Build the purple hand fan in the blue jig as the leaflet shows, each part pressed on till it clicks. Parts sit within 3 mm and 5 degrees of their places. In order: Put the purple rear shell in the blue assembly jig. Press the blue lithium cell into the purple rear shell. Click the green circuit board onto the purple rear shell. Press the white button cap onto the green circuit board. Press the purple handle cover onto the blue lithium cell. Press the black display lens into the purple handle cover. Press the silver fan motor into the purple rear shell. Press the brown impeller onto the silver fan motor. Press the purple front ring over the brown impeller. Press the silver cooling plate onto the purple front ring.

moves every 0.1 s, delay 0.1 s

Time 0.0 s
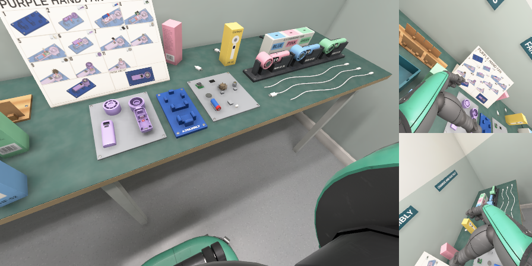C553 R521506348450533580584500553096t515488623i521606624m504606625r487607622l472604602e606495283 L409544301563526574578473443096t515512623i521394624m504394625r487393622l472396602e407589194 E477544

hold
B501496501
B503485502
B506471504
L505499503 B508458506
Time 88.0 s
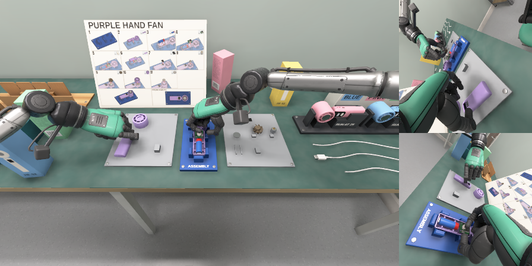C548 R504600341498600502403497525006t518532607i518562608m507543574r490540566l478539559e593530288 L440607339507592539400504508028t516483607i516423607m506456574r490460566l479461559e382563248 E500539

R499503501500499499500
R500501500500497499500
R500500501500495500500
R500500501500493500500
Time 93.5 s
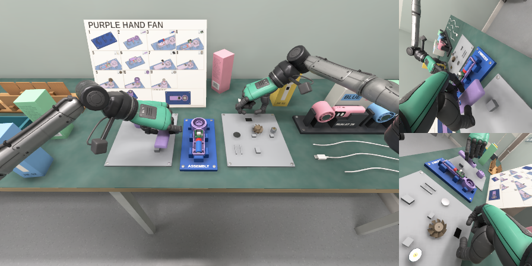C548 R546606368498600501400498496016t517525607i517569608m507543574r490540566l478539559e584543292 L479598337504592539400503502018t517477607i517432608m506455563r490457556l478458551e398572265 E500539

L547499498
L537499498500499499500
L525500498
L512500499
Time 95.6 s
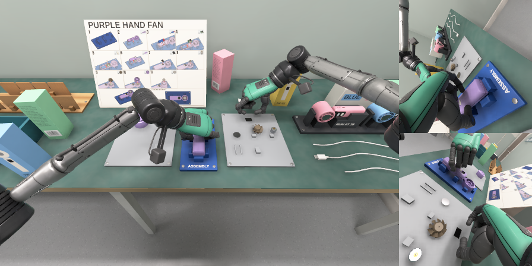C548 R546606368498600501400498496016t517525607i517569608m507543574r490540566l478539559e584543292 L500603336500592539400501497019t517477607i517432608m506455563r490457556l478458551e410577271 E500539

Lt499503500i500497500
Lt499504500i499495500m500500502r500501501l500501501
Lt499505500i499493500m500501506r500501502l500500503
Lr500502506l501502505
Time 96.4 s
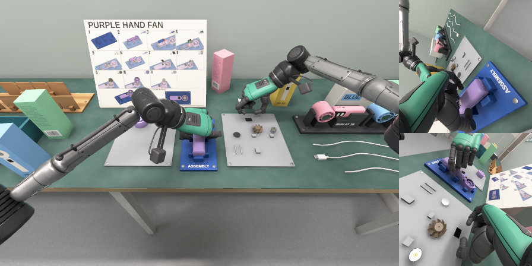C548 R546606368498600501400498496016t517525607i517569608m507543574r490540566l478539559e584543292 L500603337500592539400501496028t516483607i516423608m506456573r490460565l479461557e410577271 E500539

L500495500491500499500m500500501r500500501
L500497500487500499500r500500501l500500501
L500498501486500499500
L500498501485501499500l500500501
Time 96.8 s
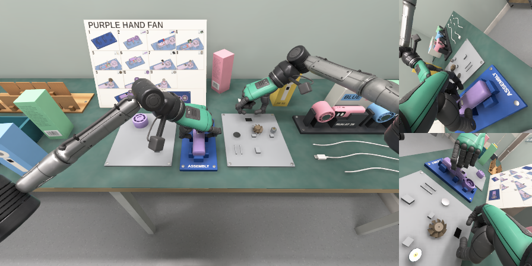C548 R546606368498600501400498496016t517525607i517569608m507543574r490540566l478539559e584543292 L500601336502597523400503496028t516483606i516423608m506456574r490460566l479461559e413576275 E500539

L499498500485500499500
L499498499486500498500
L499499500490500499500
L499499500493500500500t500497500i500503500
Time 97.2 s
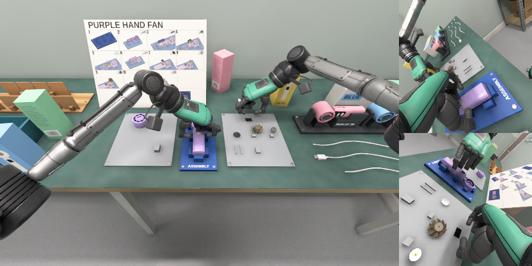C548 R546606368498600501400498496016t517525607i517569608m507543574r490540566l478539559e584543292 L499601335504600503400504496028t516483606i516423608m506456574r490460566l479461560e417574278 E500539

L499498500t501495500i501505500
L499497500i501505500
Lt501497500i501505500
L500499500i500505500
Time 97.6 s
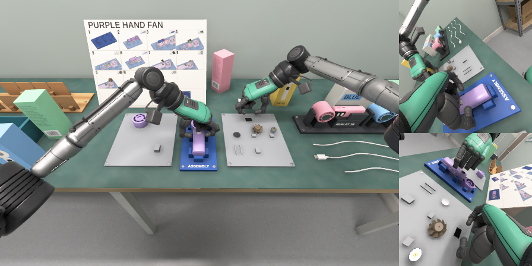C548 R546606368498600501400498496016t517525607i517569608m507543574r490540566l478539559e584543292 L499600335503600500400503496020t517478606i517429608m506456574r490460566l479461560e417574279 E500539

Lt500499500i500505500
Lt499504500i500505500
Li501505500
Li501505500
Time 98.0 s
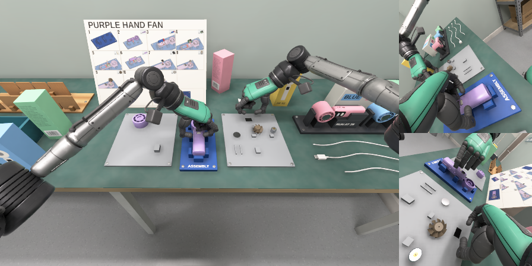C548 R546606368498600501400498496016t517525607i517569608m507543574r490540566l478539559e584543292 L499600335503600500400503496019t517479607i517434608m506456574r490460566l479461560e417574279 E500539

Li501505500
Li500505500
hold
Lt501493499i501505497m500500499r500500499l500500499
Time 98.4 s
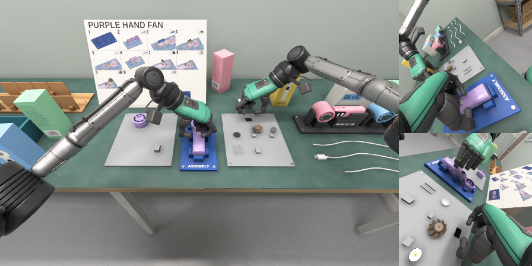C548 R546606368498600501400498496016t517525607i517569608m507543574r490540566l478539559e584543292 L499600335503600500400503496017t516481607i518441608m507456574r490460566l479461560e417574279 E500539

Lt500498500i500503500m500500501r499500500l501500500
Lt501495500m500500501r499500500
Lt501496500i500500501
Lt501495500
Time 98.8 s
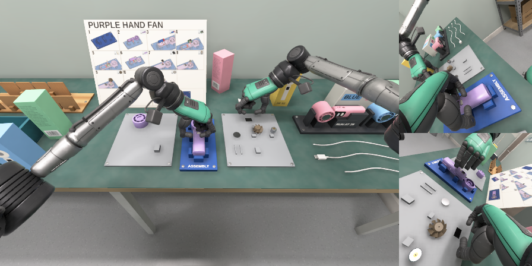C548 R546606368498600501400498496016t517525607i517569608m507543574r490540566l478539559e584543292 L499600335503600500400503496010t517475606i518443608m507457574r489460566l479461559e417574279 E500539

Lt500495500r501500500
Lt500495500
Lt500495500
Lt500495500
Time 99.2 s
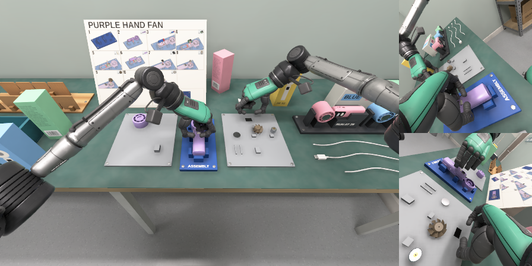C548 R546606368498600501400498496016t517525607i517569608m507543574r490540566l478539559e584543292 L499600335503600500400503496003t517469607i519443608m507457574r490460566l479461560e417574279 E500539

Lt500495500
L500501499t500495500
L500505499t501493496i501508496m500500498r500500498l500499499
L500508499t500501500i499500500m499500500r499500500l500499500
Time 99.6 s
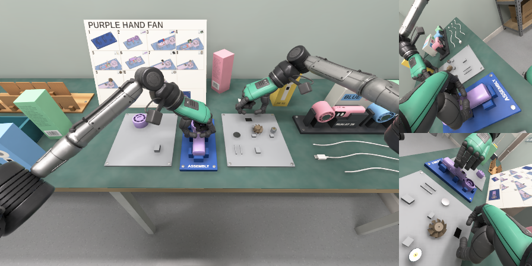C548 R546606368498600501400498496016t517525607i517569608m507543574r490540566l478539559e584543292 L499601335503600500400503496000t518462606i519445607m507457574r490460566l479461559e417574279 E500539

L500509500t500499499i500502499
L500511500t499502502i499495503m500500501r500500501l500500501
L500515500
L499516500t499502503i498494504
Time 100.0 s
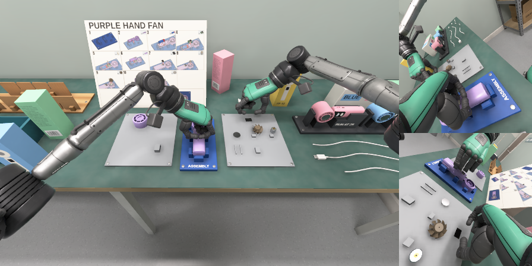C548 R546606368498600501400498496016t517525607i517569608m507543574r490540566l478539559e584543293 L499603336504600501400504496000t518461604i519447605m506457574r490460566l479461560e417575279 E500539

L499516500t500504503i499495504
Lt500499501i500500502m500500499r500500499l500500499
L500515500t501495499i501505500m500500497r500500497l500500497
Lt501490496i501509497
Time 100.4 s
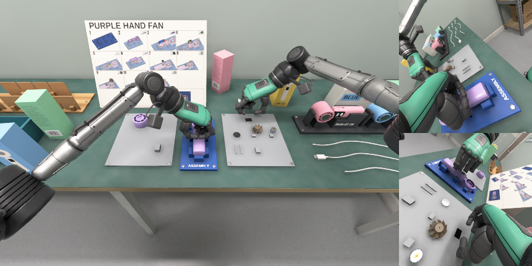C548 R546606368498600501400498496016t517525607i517569608m507543574r490540566l478539559e584543293 L500603336504600501400505496000t518460602i520448603m506457573r490460565l479461559e417575279 E500539

R500503501 L499512499t501493498i501506499m500500497r500500497l501500497
R501509500 L498505499t500495500i499503501m500500497r500500497
R501514500500500501500e497503501 L499499499t500497501i498502502m500500497r500500497l501499498
R500515500e496504501 L499493500i498501501m500500497r500500497l500499498
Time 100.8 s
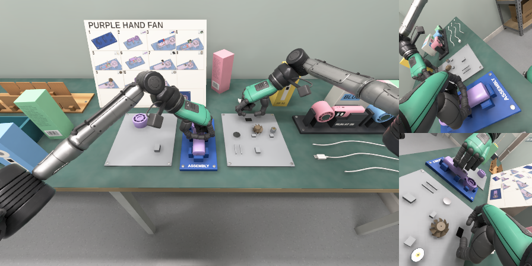C548 R546609367497600501400498496016t517525607i517569608m507543574r490540566l478539559e584544292 L499603335503600500400503496000t518460604i520449605m506457569r490460561l479460555e417575279 E500539

R500511500t501504500i501495500 L495487503t500499501i499499501
R500507500 L486482507501500499500t498510507i498489507m500500502r500500502l501501501
R500502500t501504500i501495500 L475483512503499500500t497524512i496476510m500500502r500500502l500501504
Ri500495500 L465490517506497500500t497526510i497472509m500500502r499499505e479491495
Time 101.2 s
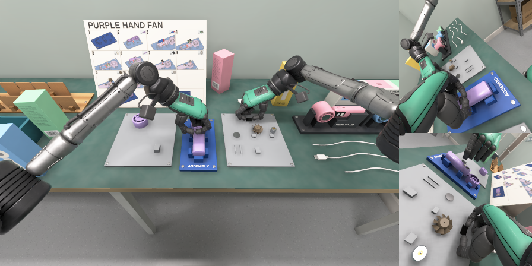C548 R546613368497600501400497496010t517529606i518564608m507543574r490540566l478539559e582546292 L493597338503600502400504495008t516470612i517436613m507457569r491460561l479461556e414572279 E500539

Rt500502500i500495500 L459496521509495501500t497521505i498478505m500500505l500500503
Rt500499499i500499499 L457499521513494501500t498511502i499489502
Rt500502498i501497498m500500497r500501498l501501498 L457500521516493502500r500500502l500500501
Rr500500497 L458501521517491503500t500502500
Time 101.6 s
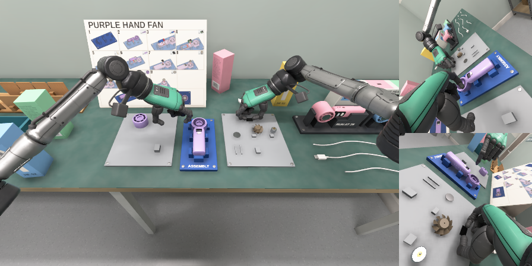C548 R546612367497600501400497496009t517529606i518562608m507543573r490540566l478539559e583546292 L475595348501598521401504487040t513491617i515415618m507457574r490459565l479461559e403570273 E500539

R500501500t500504499i500496499m500500497l501501497 L458501521517491503500
Rt500503499m500500497r500500497 L458501521515493503500t502501500
Rm500500497r500500497l500500498 L459504520511495502500
Ri501495498m500500497r500500497l500500498 L462508520508496502500t501500500
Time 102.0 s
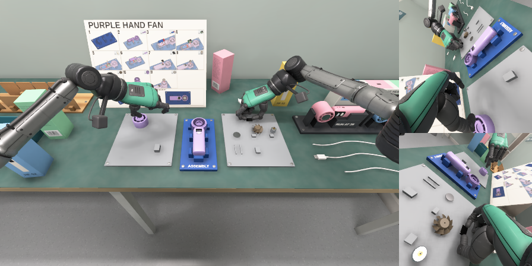C548 R546612368497600501400497496008t517530606i518563608m507543569r490540562l479540556e582546292 L457596358494591541403504477041t515492617i515415618m507457574r490460566l478461559e395569265 E500539

L470511517505497501500
Rt500502499m500500497r500501497l500501498 L481513510
L491512505
L497506502501500501500
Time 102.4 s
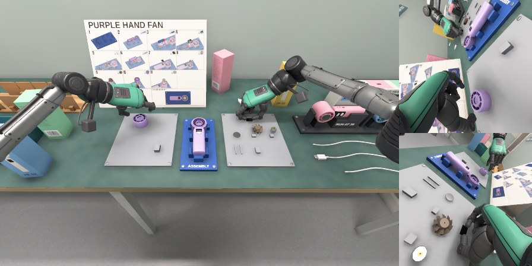C548 R546612368497600501400497496008t518530606i518563608m507544566r490541559l478541553e582546292 L447601363492589544403504475040t515491617i515415618m507457574r490460566l478461559e394569263 E500539

Rm500501499r500501499l500500499
hold
hold
R500497499
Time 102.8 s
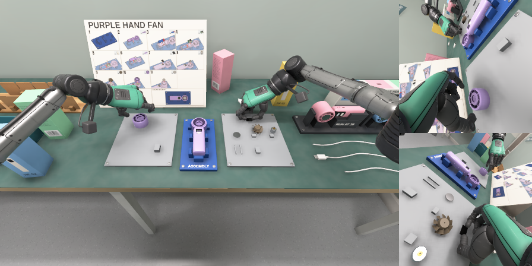C548 R546612368497600501400497496009t518530606i518563608m507544565r490542558l478541552e582546292 L447601363491589545403503475040t515491617i515415618m507457574r490460566l478461559e394570263 E500539

R500490499
R500478500
R496469498
R482469490
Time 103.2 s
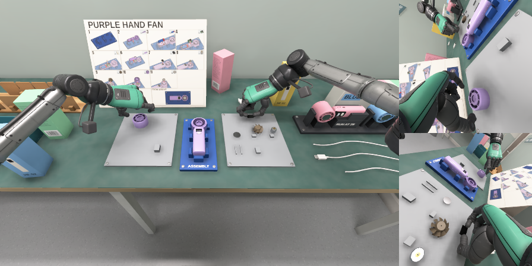C548 R545604367497600501400497496009t517530606i518563608m507544565r490542558l478541552e586542291 L447601363491589545403503475040t515491617i515415618m507457574r490460566l478461559e394570262 E500539

R465477481e514484496
R454488476499501500500
R451496474
R450499474500502500500
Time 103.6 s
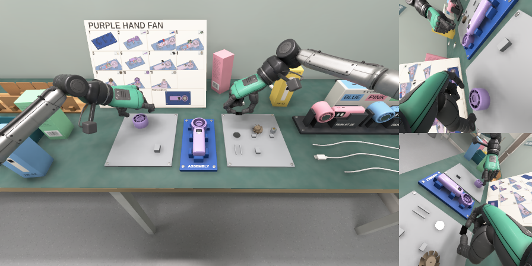C548 R527598358498600500400498497009t517530606i518563608m507544565r490542558l478541552e590537290 L447601363491589545403503475040t515491617i515415618m507457574r490460566l478461559e394570263 E500539

R450499475e497494502
R452499475500501501500e493493504
R455500476500501501500e491495505
R465500481e491497505
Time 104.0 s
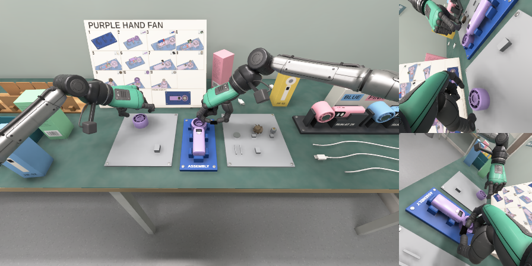C548 R507598348498600501400498499009t517530606i518563608m507544565r490542558l478541552e588535291 L447601363491589545403503475040t515491617i515415618m507457574r490460566l478461559e394570262 E500539

R476500487e493498504
R488499494
hold
hold
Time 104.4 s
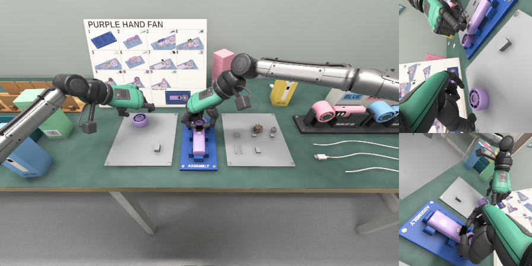C548 R500598344497600501400497500009t517530606i518563608m507544565r490542558l478541552e586534292 L447601363491589545403503475040t515491617i515415618m507457574r490460566l478461559e394570262 E500539

hold
R500501500502500500500
R500502501504500500500
R500503501507500499500
R500503501508500498500
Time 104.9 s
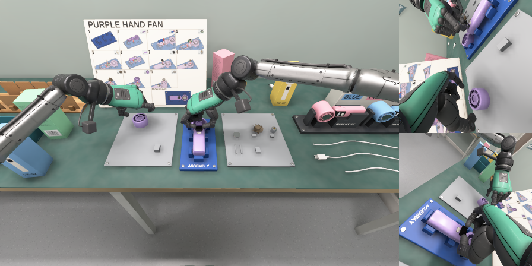C548 R500599345498600507400498499009t517530606i518563608m507544565r490542558l478541552e587533292 L447601363491589545403503475040t515491617i515415618m507457574r490460566l478461559e394569262 E500539

R499504500507500499500
R500505500504500500500
R500507500
R500508500
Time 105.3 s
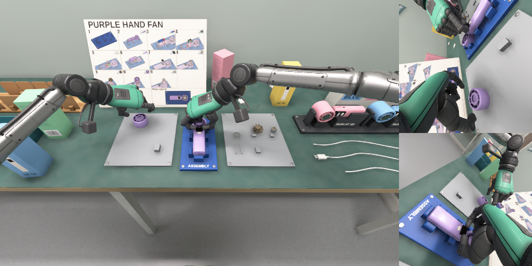C548 R500601346499599514400499499009t517530606i518563608m507544565r490542558l478541552e588533291 L447601363491589545403503475040t515491617i515415618m507457574r490460566l478461559e394569262 E500539

R500507500
hold
hold
hold
R500502500t500501500i501497499
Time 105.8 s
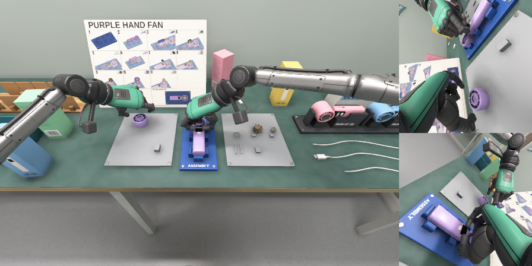C548 R500602346499599514400499499009t518530606i518563608m507544565r490542558l478541552e587534292 L447601363491589545403503475040t515491617i515415618m507457574r490460566l478461559e393570263 E500539

R500499500t500499500i500499500
Ri500501500
Rt500498500i500502500
Rt499497500i499504500
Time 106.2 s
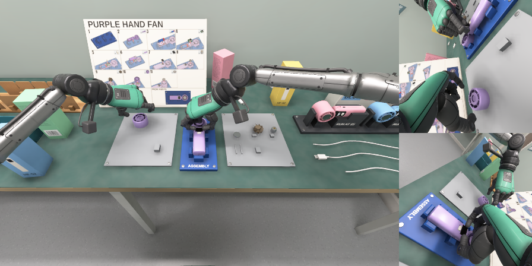C548 R500601345499599513400499499009t518530605i518563607m507544565r490542558l478541552e588534291 L447601363491589545403503475040t515491617i515415618m507457574r490460566l478461559e394569262 E500539

hold
hold
R500498500t500498500
R500493500
